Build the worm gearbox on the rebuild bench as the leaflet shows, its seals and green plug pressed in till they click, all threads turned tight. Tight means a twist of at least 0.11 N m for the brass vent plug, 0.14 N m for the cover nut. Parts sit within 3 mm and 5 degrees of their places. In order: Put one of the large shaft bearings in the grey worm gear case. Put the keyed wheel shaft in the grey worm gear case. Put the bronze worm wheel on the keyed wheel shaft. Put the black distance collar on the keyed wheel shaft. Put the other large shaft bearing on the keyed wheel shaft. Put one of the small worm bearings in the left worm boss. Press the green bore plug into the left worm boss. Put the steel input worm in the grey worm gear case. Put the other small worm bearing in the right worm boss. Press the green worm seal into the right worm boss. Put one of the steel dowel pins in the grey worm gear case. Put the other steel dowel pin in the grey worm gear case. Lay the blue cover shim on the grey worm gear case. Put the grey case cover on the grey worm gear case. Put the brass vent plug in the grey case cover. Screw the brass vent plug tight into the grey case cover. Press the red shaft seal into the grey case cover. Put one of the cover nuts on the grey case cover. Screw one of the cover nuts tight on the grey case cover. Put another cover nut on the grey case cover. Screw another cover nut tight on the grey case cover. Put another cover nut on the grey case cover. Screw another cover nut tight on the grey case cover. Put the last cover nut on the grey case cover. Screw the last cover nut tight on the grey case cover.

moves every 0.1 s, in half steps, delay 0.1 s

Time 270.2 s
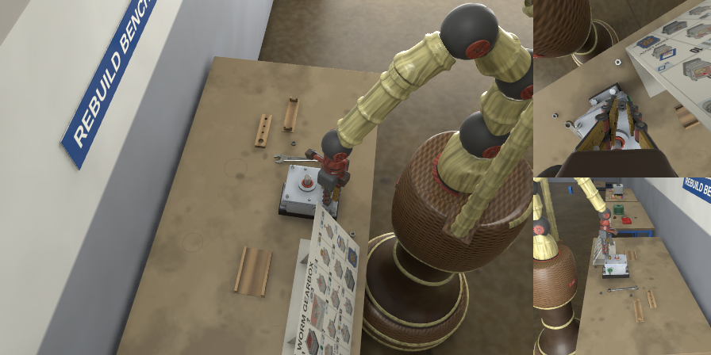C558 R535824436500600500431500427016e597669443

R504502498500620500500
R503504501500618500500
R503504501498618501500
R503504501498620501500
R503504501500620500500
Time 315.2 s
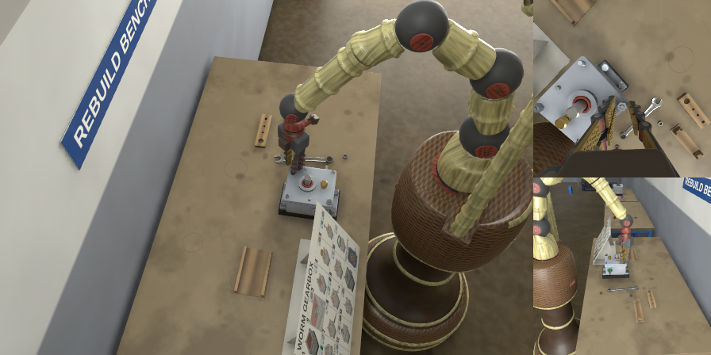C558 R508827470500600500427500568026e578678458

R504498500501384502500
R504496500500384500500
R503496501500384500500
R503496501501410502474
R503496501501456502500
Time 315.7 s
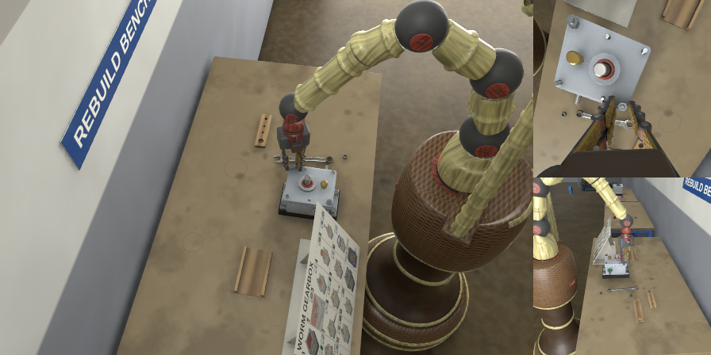C558 R508827470500600500406500467026e577678458

hold
hold
hold
hold
hold
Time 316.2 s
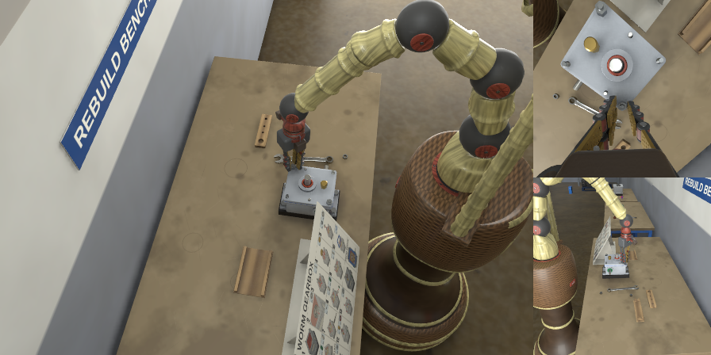C558 R508827470500600500414500449018e578678458

hold
hold
hold
hold
hold
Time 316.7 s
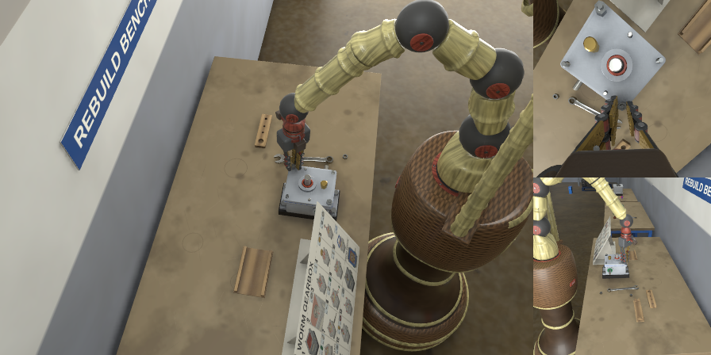C558 R508827470500600500414500449016e578678458

R504498500500548500500
R504498500500598500500
R504498498499614498500
R504498498499616498500
R504496498500616500500
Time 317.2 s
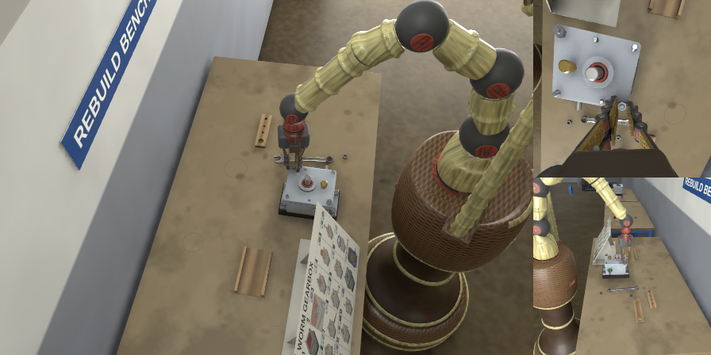C558 R508827470500600500400500504016e578678458

R502496499498616501500
R502496499498616501500
R502496499498616501500
R502496499498616501500
R502496499498616501500
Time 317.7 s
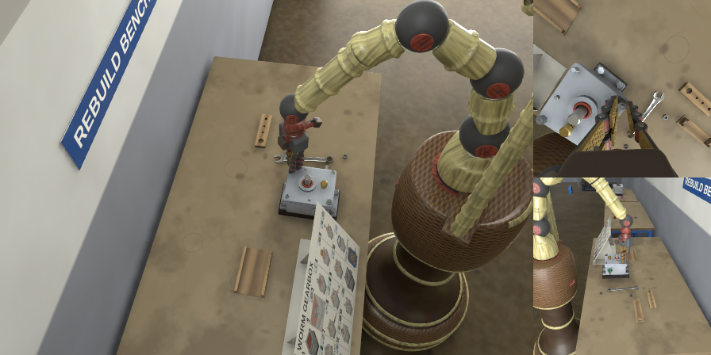C558 R509827470500600500458500591016e578678458

R503496501498616501500
R503496501498616501500
R503496501498616501500
R503496501498616501500
R503496501498616501500
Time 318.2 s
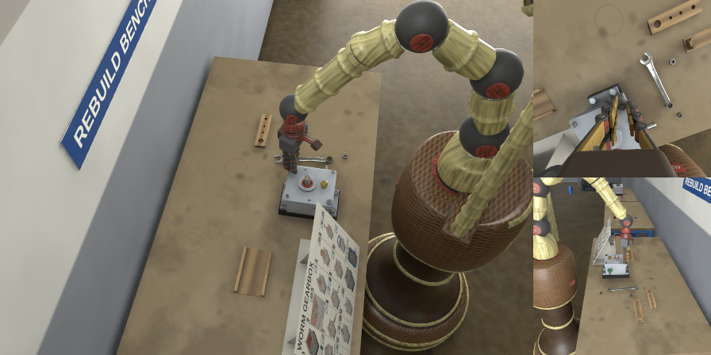C558 R509827469500600500561500580016e578678458

R503496501498616501500
R503496501498616501500
R503496501500616500500
R503496501500616500500
R504496503500616500500
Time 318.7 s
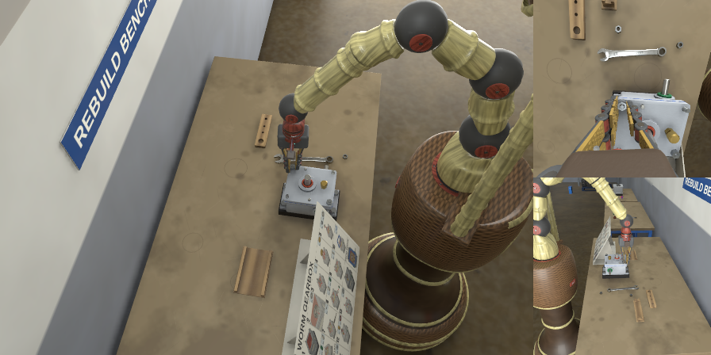C558 R508827469500600500598500483016e577678458

R504496503500616500500
R504496503500616500500
R504496503500616500500
R504494500500608500500
R504494500500568500500
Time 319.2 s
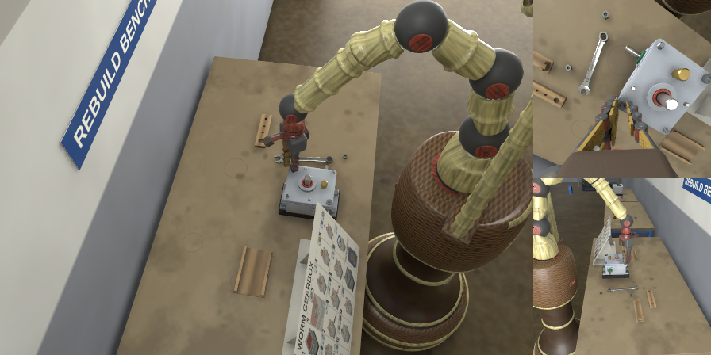C558 R508827469500600500530500405016e578678458

hold
hold
hold
R504494500500500500510
hold
hold
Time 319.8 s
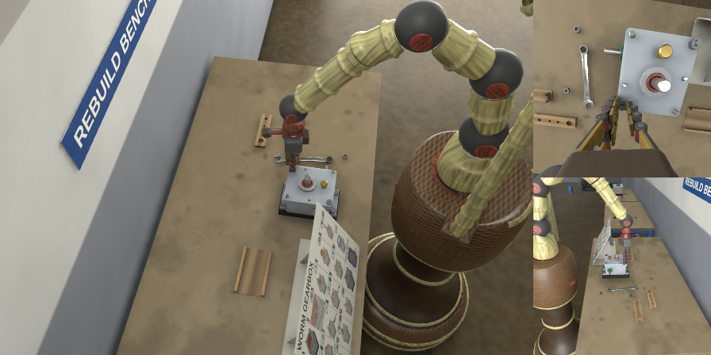C558 R508827469500600500500500400016e578678458

hold
R503498501
hold
R501498502500472500500
R503496501500426500500
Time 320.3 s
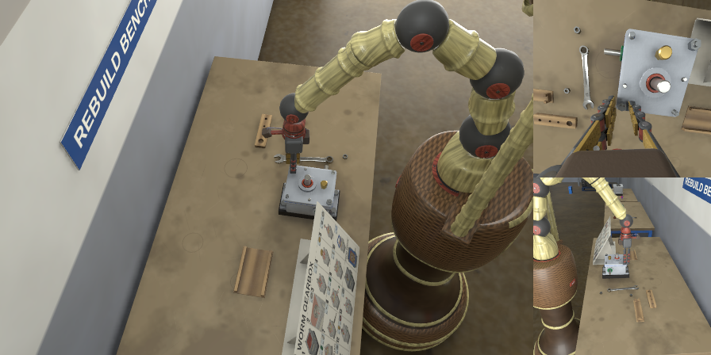C558 R509827469500600500500500400026e578678458

R503496501500396500500
R504496500501386502500
R504496500501384502500
R503496501500384500500
R503496501500384500500
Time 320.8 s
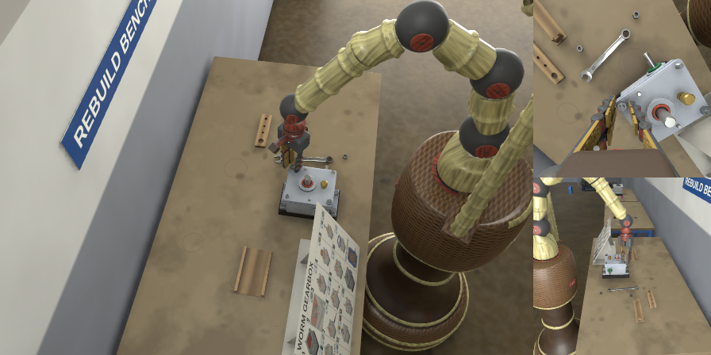C558 R509827469499600500579501438026e578678458

R503498501500384500500
R503498501500384500500
R503496501500384500500
R503496501500384500500
R503496501501386502500
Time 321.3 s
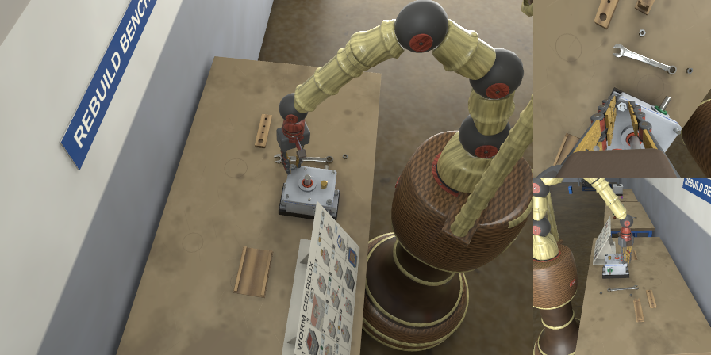C558 R508827470500600500591500541026e578678458

R504496500501386502500
R504496500500384500500
R503498501500384500500
R501498502500384500500
R503496501500384500500
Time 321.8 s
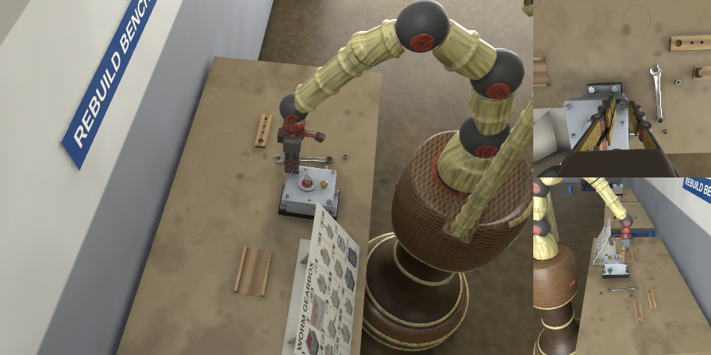C558 R508827469500600500506500600026e578678458

R504496500501384502500
R504496500501384502500
R504496500500384500500
R502496499500384500500
R501498502501384502500
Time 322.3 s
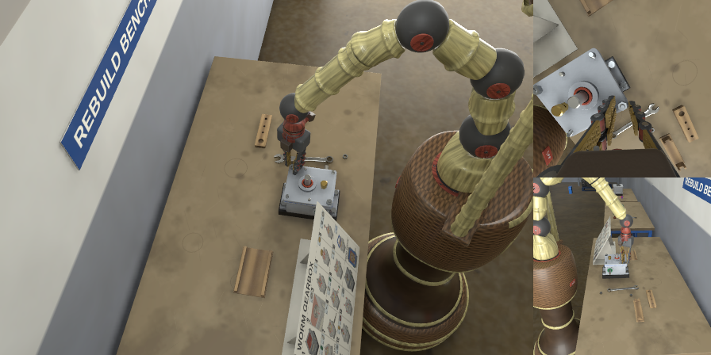C558 R509827469500600500414500551026e578678458

R502498504501384502500
R502496504500384500500
R500496504500410500474
R502496504501458502500
R503496501501490502500
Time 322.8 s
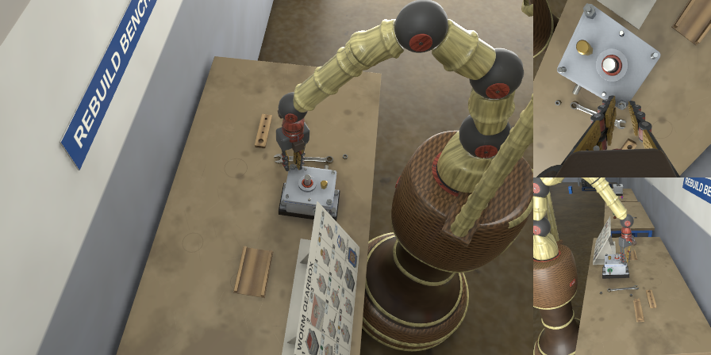C558 R508827470500600500411500454026e577678458

hold
hold
R503498501
hold
hold
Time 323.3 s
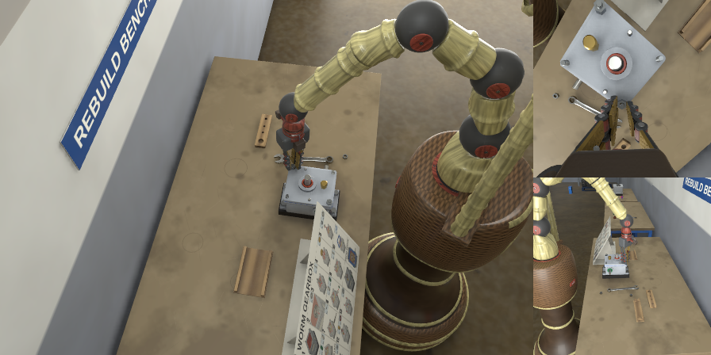C558 R508827470500600500414500450017e578678458

hold
hold
hold
hold
R505498502500546500500
R505498502500592500500
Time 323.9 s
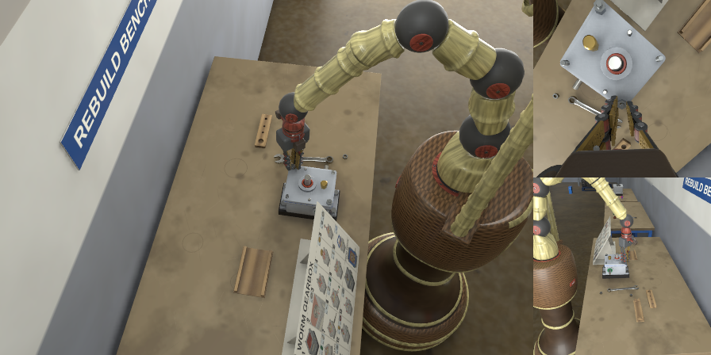C558 R508827470500600500413500450016e578678458

R507498501499608498500
R507498501498610501500
R506498499500610500500
R506496499499610498500
R506496499498610501500
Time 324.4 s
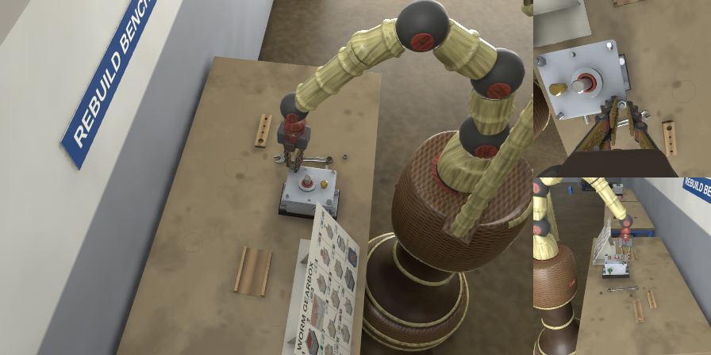C558 R509827470500600500409500542016e578678458

R505496497498610501500
R504496498499610498500
R504496498499612498500
R503496496498612501500
R503496496498610501500
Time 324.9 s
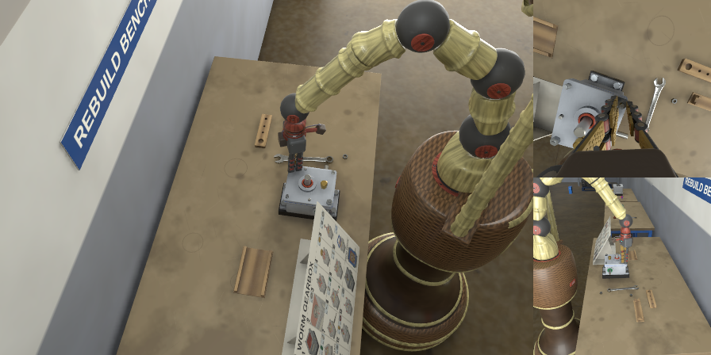C558 R509827470500600500490500600016e578678458

R501496497498610501500
R501496497498610501500
R501496497498610501500
R500496500498610501500
R500496500498610501500
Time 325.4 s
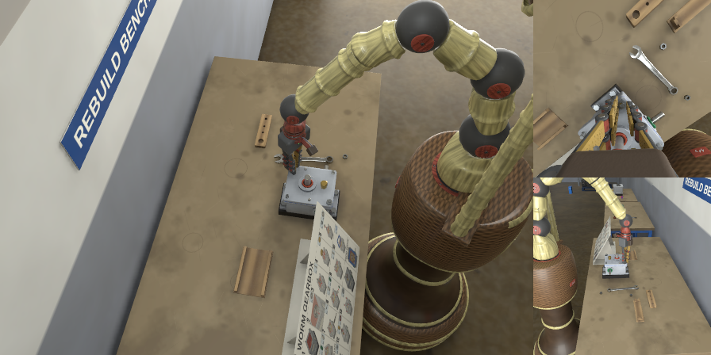C558 R509827469500600500581500559016e578678457

R500496500498612501500
R500496500500612500500
R501496502500610500500
R501496502500610500500
R501496502500604500500
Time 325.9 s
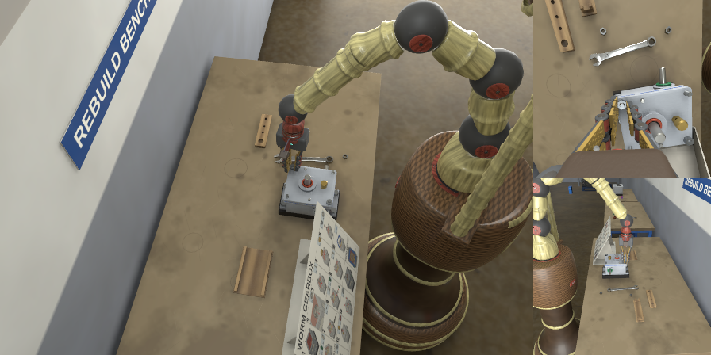C558 R508827469500600500592500460016e577678457

R501496502501566502500
R503496501501526502500
hold
hold
R503496501500502500510
R503496501500502500509
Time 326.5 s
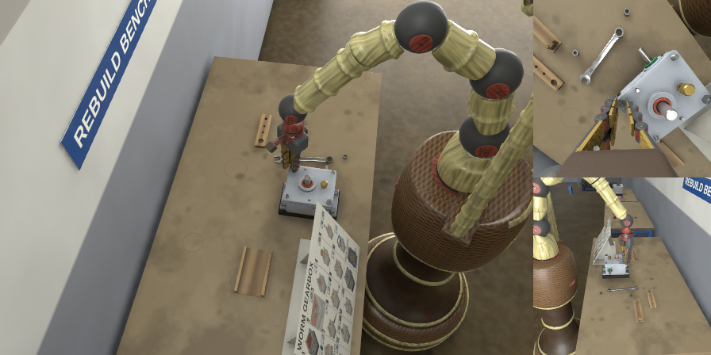C558 R508827469500600500563500422017e577678457

hold
hold
hold
hold
hold
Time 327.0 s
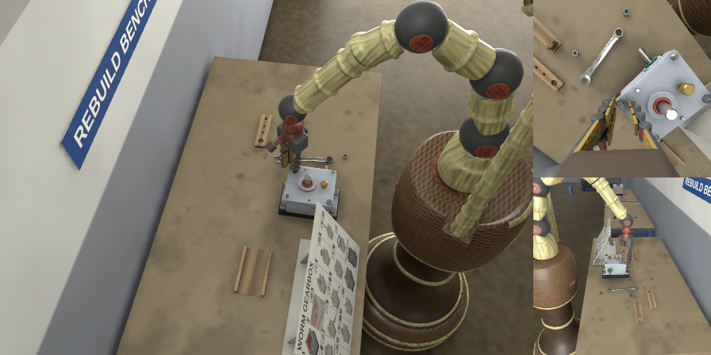C558 R508827469500600500562500422027e577678457

hold
R506470504500496500509
R514446506500488500500
R538452521500478500500
R564476539500466500500
R583504554500452500500
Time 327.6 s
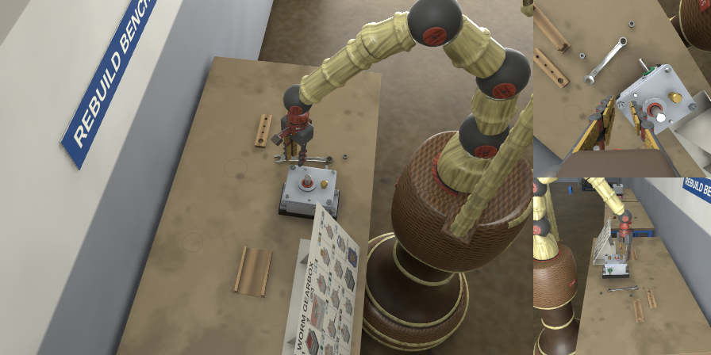C558 R513819472500600500571500430035e584673458

R592526563500442500500
R597540563500436500500
R596546561502434499500
R595552560502432499500
R592556559502434499500
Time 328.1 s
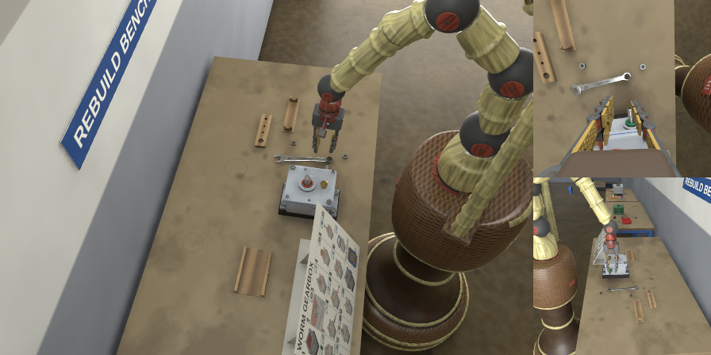C558 R538828488499600499598501479036e593672465

R586564555502438499500
R576572549502442499500
R553570534504456498500
R530558519504470498500
R513532507503484501500
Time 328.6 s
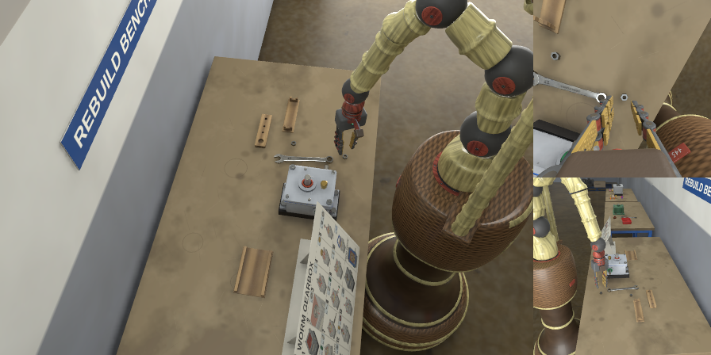C558 R557847500500600499596500529036e592679477

hold
hold
hold
R500516500500470500492
R500532500500444500500
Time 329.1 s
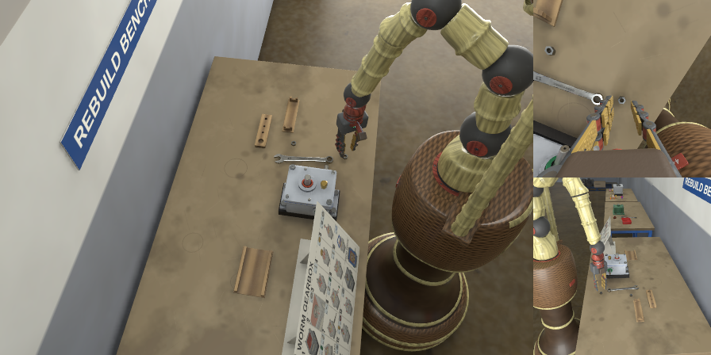C558 R557850501499600500593501535036e590682479

R504534498500450500500
R504528498500470500500
R504524498500486500500
R504522498500496500470
R503512501
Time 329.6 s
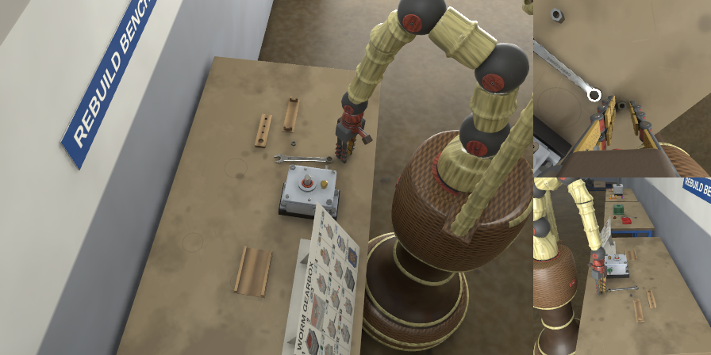C558 R557859500500600500577500564027e584689483

R503502501
hold
hold
hold
hold
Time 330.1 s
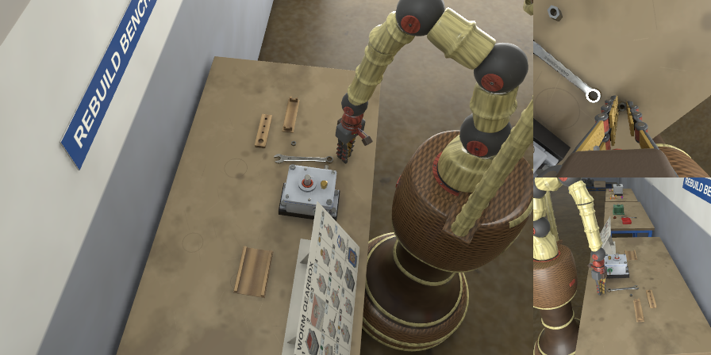C558 R557860500500600500577500563017e583690484

hold
hold
hold
R499470498501486502500
R496438493501468502500
R486410480500440500500
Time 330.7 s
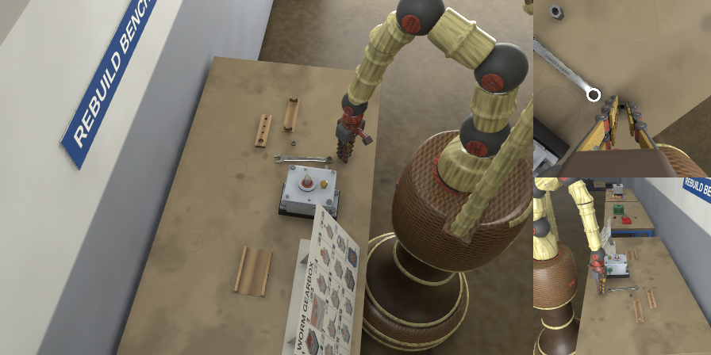C558 R557858500500600500575500567016e585688482

R474400466499414498500
R465402457499400498500
R459412454499396498500
R456422453500396500500
R456426453498396501500
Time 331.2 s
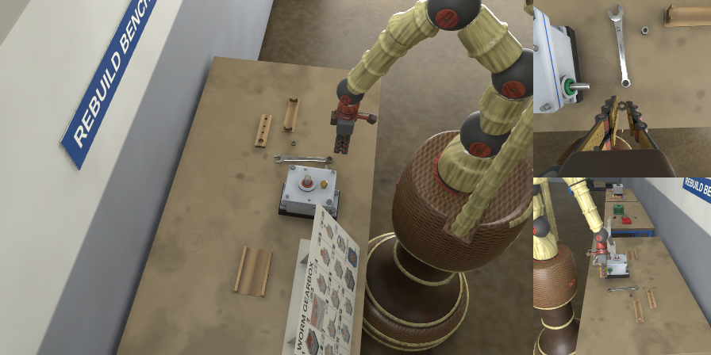C558 R549834491500600501506499600016e596673468

R460430451497396499500
R457434450497396499500
R453440447498396501500
R452444444498396501500
R451452442498396501500
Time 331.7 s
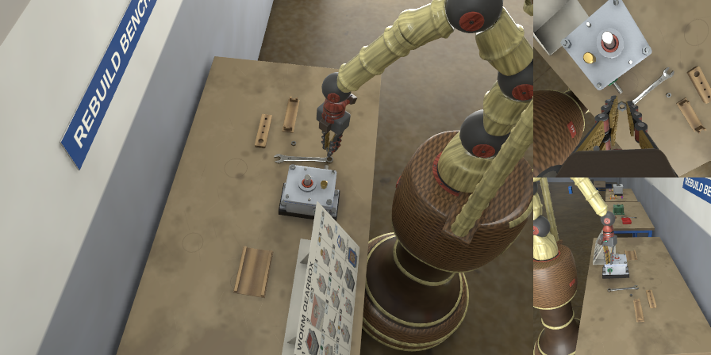C558 R537816478500600500421500561016e602666458

R445460440498398501500
R444470437498398501500
R439480432498396501500
R437494429498396501500
R436506427498398501500
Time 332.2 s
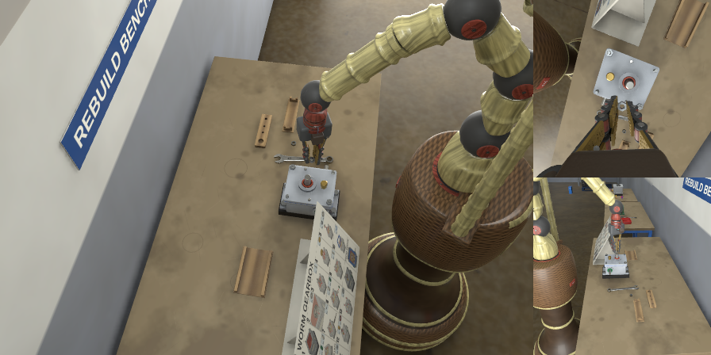C558 R521807461500600500405501469016e597666452

R436524427499400503500
R442542433499404503500
R461554453498420501500
R479552477496444502500
R495530494497470504500
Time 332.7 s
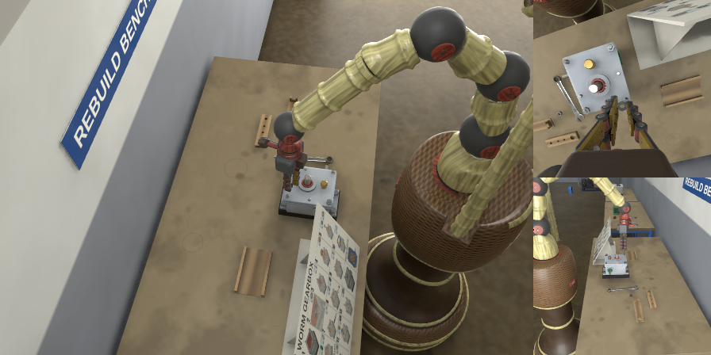C558 R504816443501600501465501406016e581674446

R503506501
hold
R504498500
hold
hold
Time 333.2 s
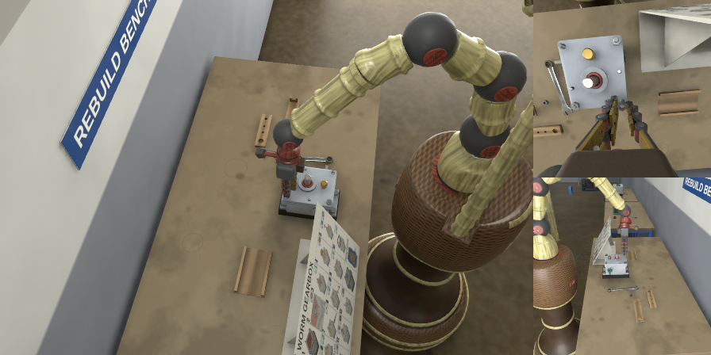C558 R504820442500600500477500403016e579676445

R501498502
R501498502
hold
hold
R504510500
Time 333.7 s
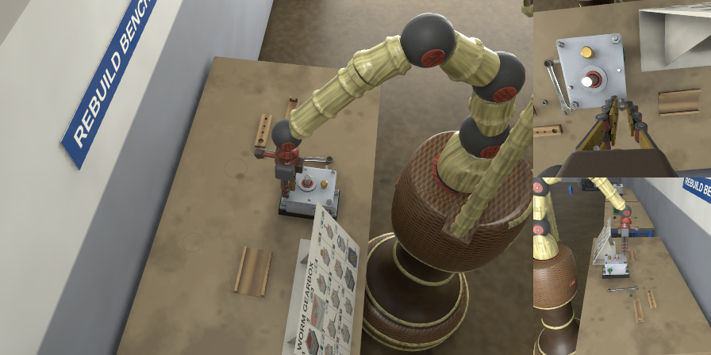C558 R503821442500600500477500403016e578676445

R504522500500508500500
R504520500500550500500
R503508501500594500500
R505500502500614500500
R505498502500618500500
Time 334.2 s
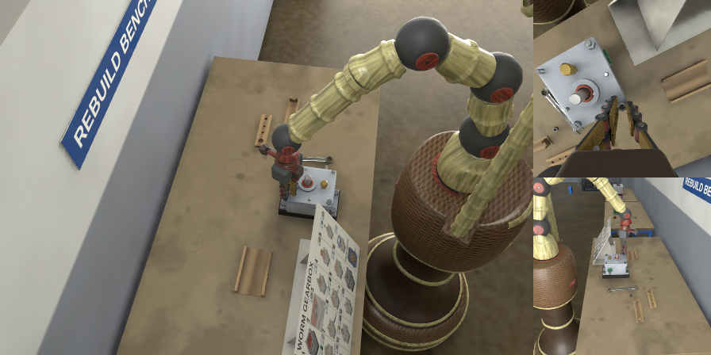C558 R503825442500600500435500424016e576678445

R504498500500620500500
R504500498500620500500
R504502498500618500500
R502504499500618500500
R503504501497620499500
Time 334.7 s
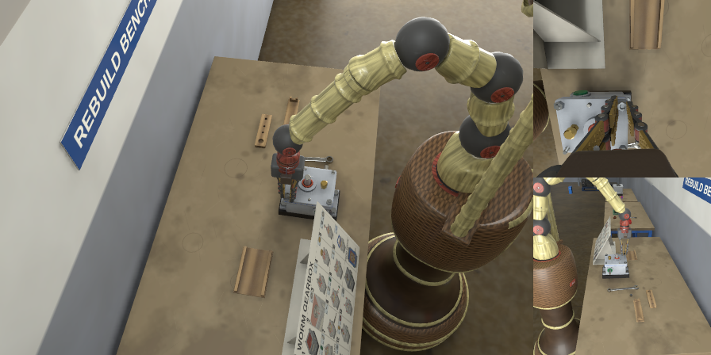C558 R503826442500600500403500525016e576678445

R502502499498620501500
R500502500500618500500
R500502500500618500500
R500502500498620501500
R500502500498620501500
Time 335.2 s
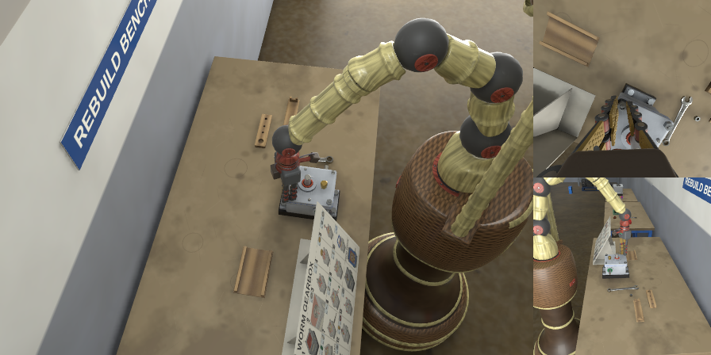C558 R503826442500600500480500598016e575679445

R500502500498620501500
R500502500498620501500
R500502500500618500500
R500502500500618500500
R501502502498620501500
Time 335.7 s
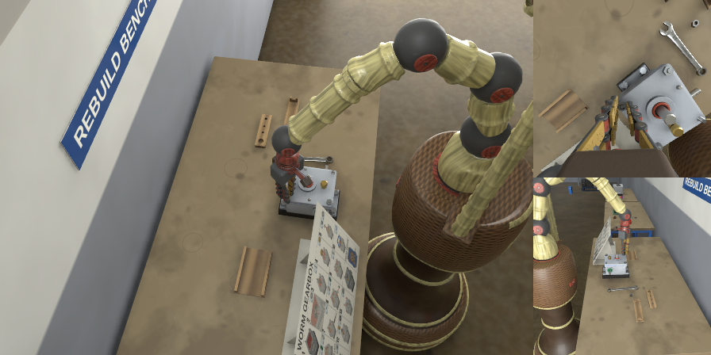C558 R503826442500600500580499560016e574679445

R501502502499620503500
R501502502501620502500
R501502502500618500500
R501502502500618500500
R503502501500620500500
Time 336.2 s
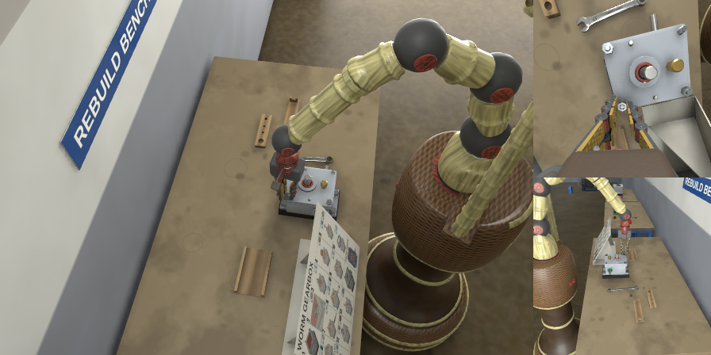C558 R503827442500600500589500454016e574679445

R503502501500620500500
R502502499500610500500
R502502499501570502500
hold
hold
